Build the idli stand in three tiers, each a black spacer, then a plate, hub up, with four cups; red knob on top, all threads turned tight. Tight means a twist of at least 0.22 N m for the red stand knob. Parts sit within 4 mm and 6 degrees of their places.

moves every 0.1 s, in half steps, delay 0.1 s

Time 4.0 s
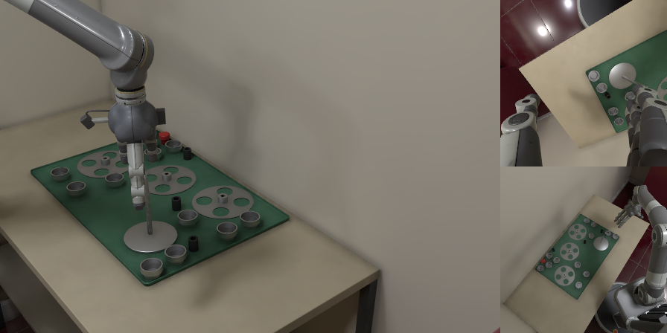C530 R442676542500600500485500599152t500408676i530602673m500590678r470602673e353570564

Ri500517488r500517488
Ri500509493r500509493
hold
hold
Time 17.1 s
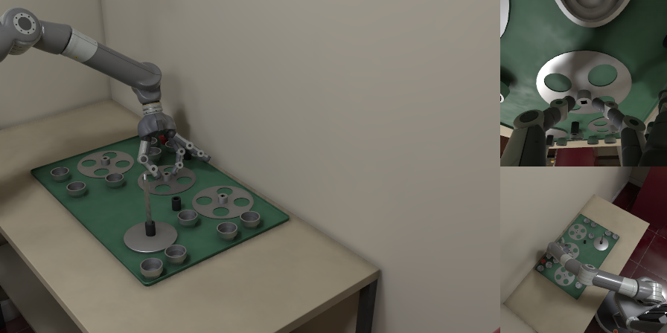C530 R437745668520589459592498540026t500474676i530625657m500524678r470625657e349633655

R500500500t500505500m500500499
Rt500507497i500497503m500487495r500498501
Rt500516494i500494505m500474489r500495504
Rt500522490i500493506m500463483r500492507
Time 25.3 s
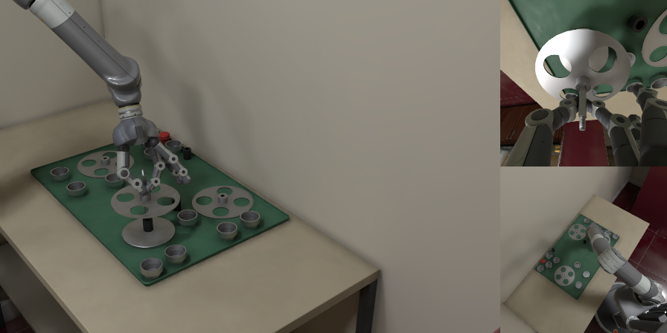C530 R435719595520589459591499542000t500488676i530595676m500502676r470599675e349590629

R498578499m500470482r500497501
R502578501502498499500r500496502
R501562502
R497542503
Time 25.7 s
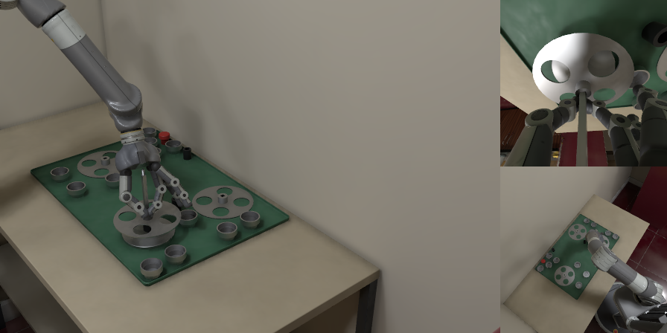C530 R435732594522588459591498542000t500487676i530595676m500503676r470595676e354598633

R497542503
Rm500472483
hold
Rm500470481
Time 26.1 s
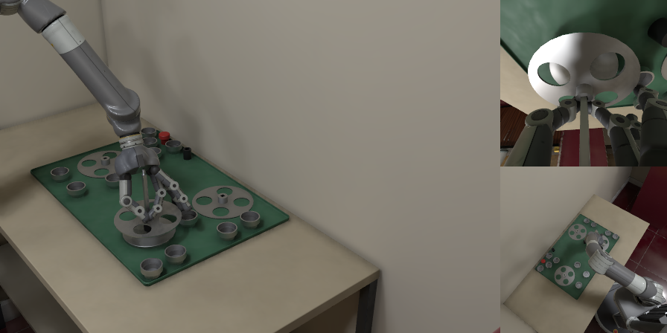C530 R435734594524587456591497542000t500491674i530596676m500501676r470595677e353602637

Rt500520490m500471481
hold
R497518503508500506500t500516492i500498501m500471481r500501499
R498512501503500503500t500500498i500506497m500490492r500510494
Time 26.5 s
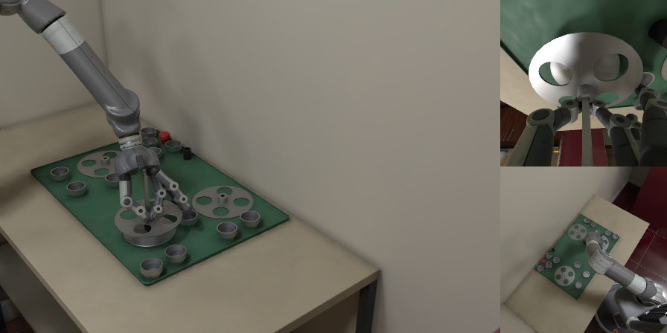C530 R435734594524586456590496542000t500492673i530598675m500504677r470595677e353602638

R499504498501500502500t500476503i500520488m500521500r500517491
R501498498t500464503i500516490m500537501r500523486
R499490498t500463503i500516489m500537502r500519487
R501484496t500474501i500512490m500524501r500514489
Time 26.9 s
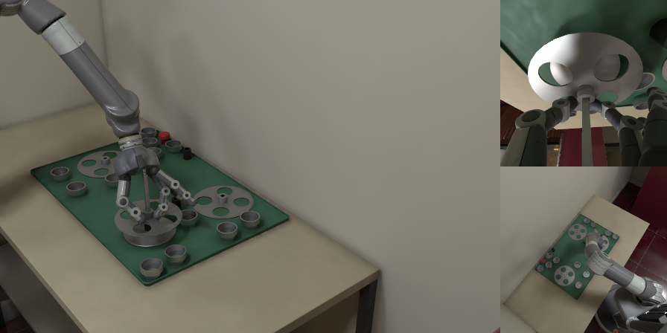C530 R435734594524586455590497543045t500465676i530616664m500534678r470617663e352602638

R501482498t500488500
R502480499t500496500
R500476500
R499472498
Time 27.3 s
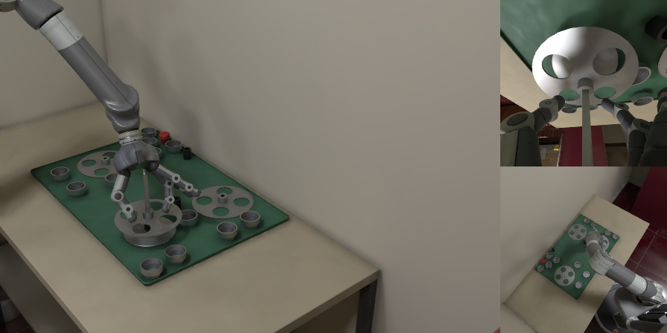C530 R435730594524586456590497542066t500454676i530624657m500543678r470625657e351599636

R500468500
R499466502
R497466511
R486474529502494501500
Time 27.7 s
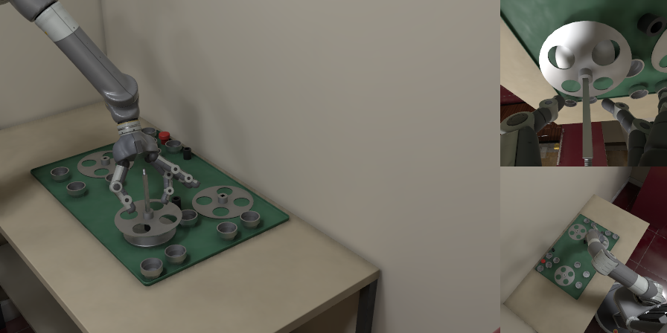C530 R435722595524587456590497542066t500454676i530625657m500543678r470625657e348594634

R475484551505486503500
R461494572510478505500e463470494
R452502585513472509500
R449510588512468511500
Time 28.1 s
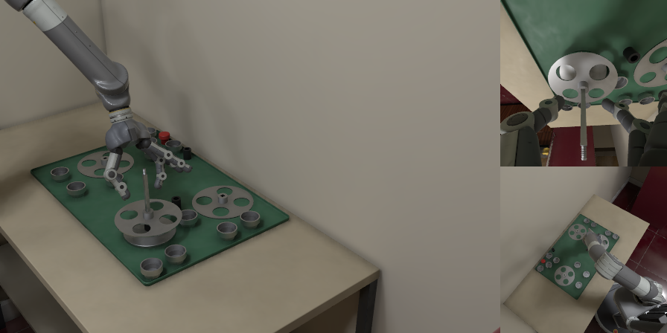C530 R427720610526590466583497556066t500454676i530625657m500543678r470625657e340587632

R450516587512468511500
R450522587512470511500
R450524587512470511500
R450528585512470513500
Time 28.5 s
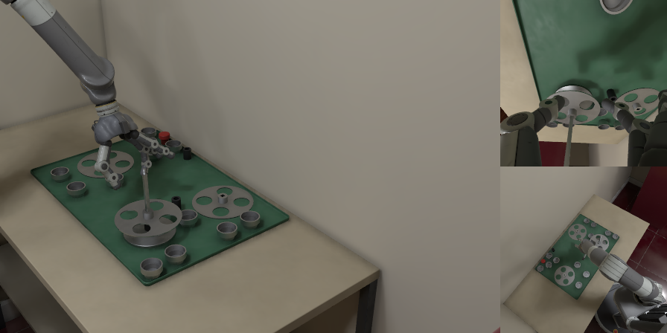C530 R416725629526594480567498574066t500454676i530625657m500543678r470625657e338583629

R450530585512468513500
R452530585510468514500
R453532582508470514500
R459534574508474514500
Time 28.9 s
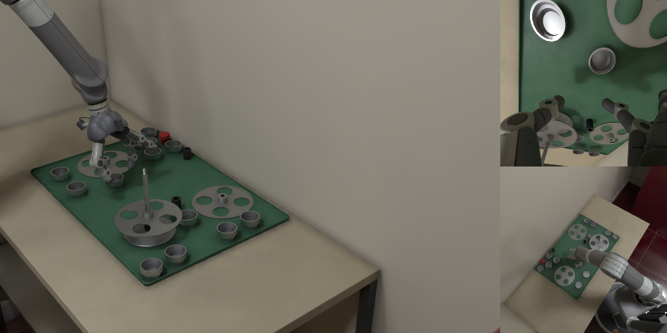C530 R405732648519598491548498588066t500454676i530625657m500543678r470625657e340584628

R466532562508478512500
R476526540505484509500
R488520522
R496512509502498501500
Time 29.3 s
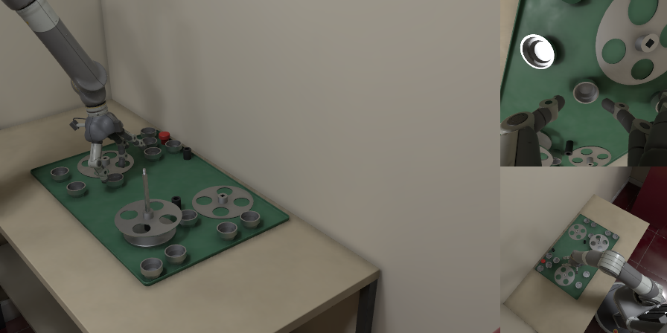C530 R399737658514599496537498593066t500454676i530625657m500543678r470625657e344587630

R499504502
hold
hold
hold
R501512498t500505500m500495500
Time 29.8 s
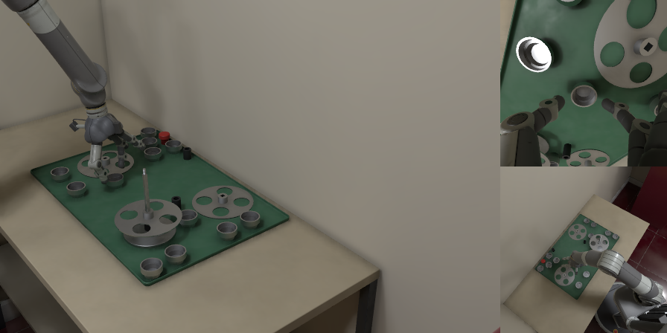C530 R399738659514599497537497593066t500454676i530625657m500543678r470625657e345587629

R501524498
R502526499t500505500m500495500
R501518502t500505500m500495500
Rt500505500m500495500
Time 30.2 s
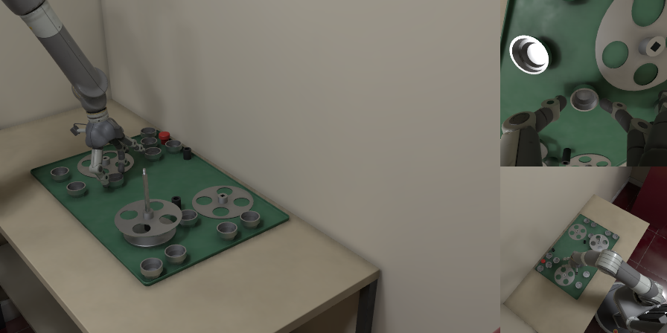C530 R400742659514599497537498593057t500458676i530625657m500539678r470625657e347590631

Rt500505500m500495500
Rt500505500m500495500
R501496498500498500500t500502499m500496499
R504478486500494500500t500507498i500496504m500488497r500496503
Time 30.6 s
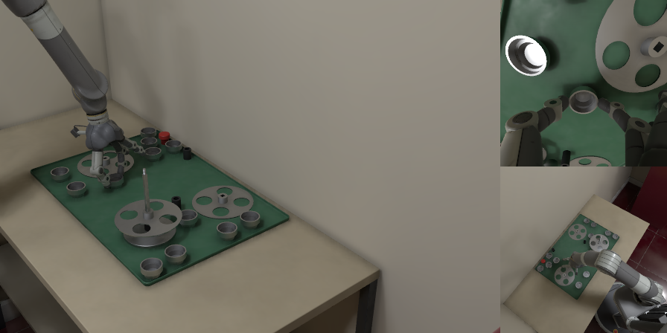C530 R399743659514599497536498593050t500462676i530625657m500535678r470625657e347590631

R511458472500488500500t500513497i500493506m500479494r500493506
R519450444500480500500t500515497i500493506m500478494r500493506
R528452419500472500500t500515497i500492506m500478494r500492506
R535462404501470502500i500492506r500492506
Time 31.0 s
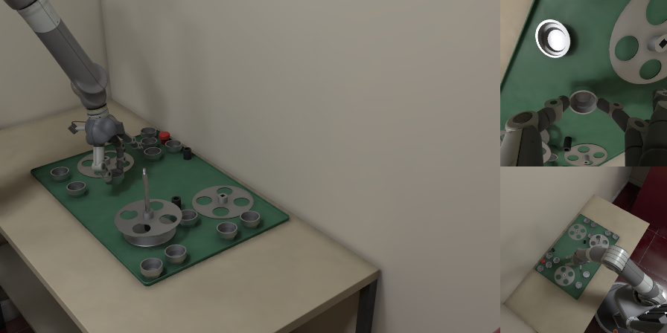C530 R404733647515599499522497598047t500463676i530617663m500533678r470617664e349581619

R535472400501470502500i500492506r500492506
R535480400498470501500i500492505r500492505
R535484400498468501500i500492505r500492505e525482422
R537488398500468500500i500492505r500493504
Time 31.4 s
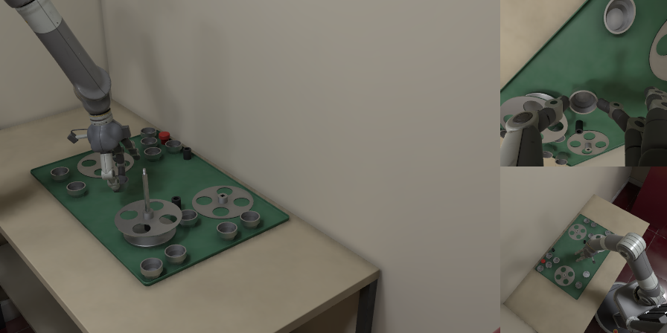C530 R411728625514599502498498600047t500463676i530607670m500533678r470607670e355576600

R537490398500470500500i500492505r500492504
R535496404500474500500
R528502419500476500500i500496502r500494503
R521510444500484500500r500495502
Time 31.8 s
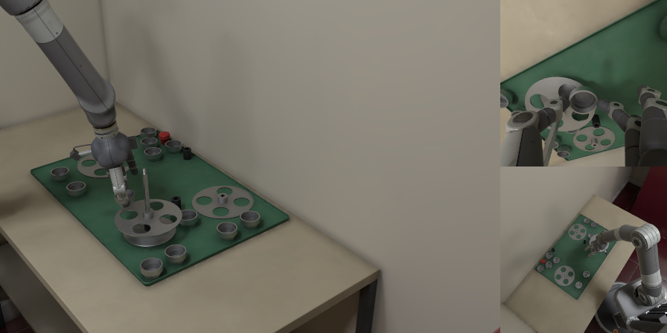C530 R419727605513599506477498597047t500463676i530600675m500533678r470599674e360575581

R513514467500492500500
R506510486498496501500i500498500r500497501
hold
Ri500497501
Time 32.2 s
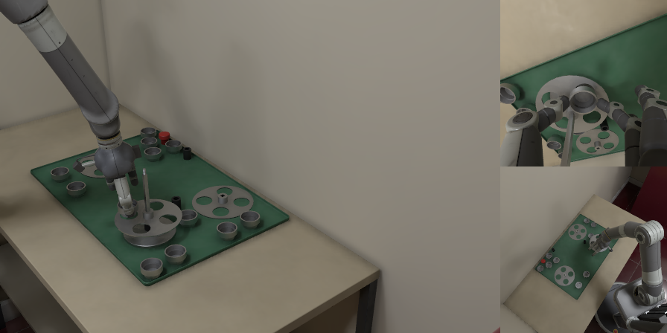C530 R421729600512599506472498596047t500463676i530597675m500533678r470595676e363577578

R498500501
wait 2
R501502502
R501506502502500499500
R501514502
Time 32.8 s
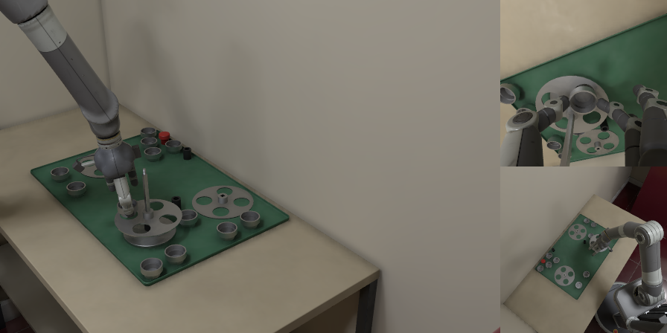C530 R421729601512599506472498596047t500463676i530595676m500533678r470594676e363577578

R500518500
R499518498
R499514496
R498508494
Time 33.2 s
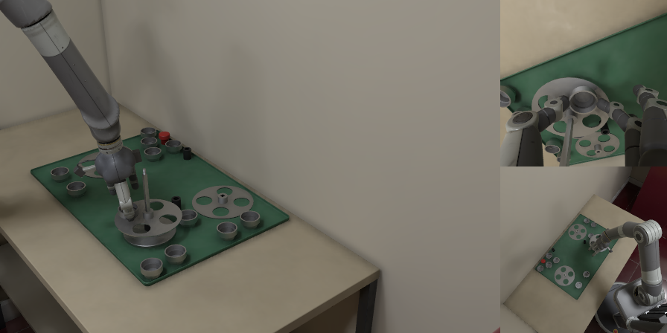C530 R420733601512599506472497596047t500463676i530595676m500534678r470594676e366579578

hold
hold
hold
Rt500508498m500488497
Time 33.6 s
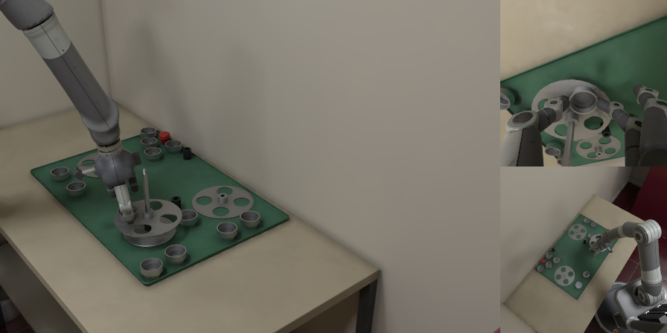C530 R420734600513599506472497596047t500463676i530595676m500534678r470594676e366579578

R499502498t500501500m500499500
Rt500498500m500501500
R500498500t500497500m500502500
R499474502t500496500m500503500
